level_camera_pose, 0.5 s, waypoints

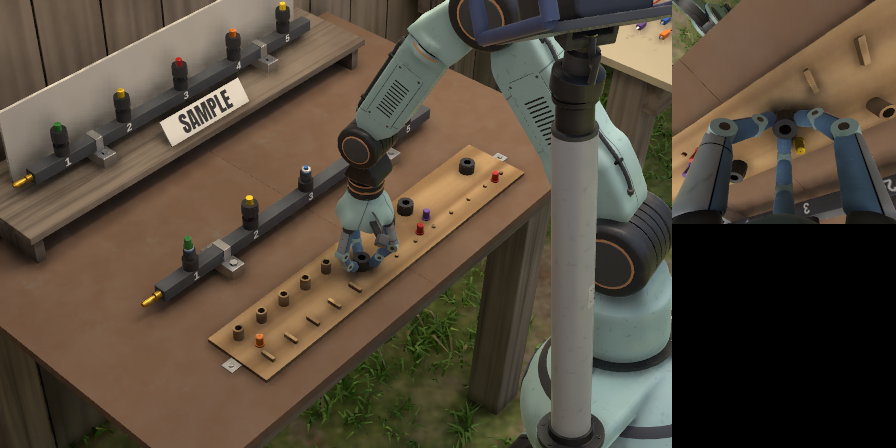R 66 1282 1400, 0 100 0, -97 0 23, 24, tips 0 -19 146, 19 11 145, -16 10 146. Base. Camera 2109, 1 65 76, 100 -2 0
R516820600500600500403500523024t500500500i500500500m500500500 B500500500

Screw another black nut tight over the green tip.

R516818600500600500402500521008t500519489i475485485m524485484
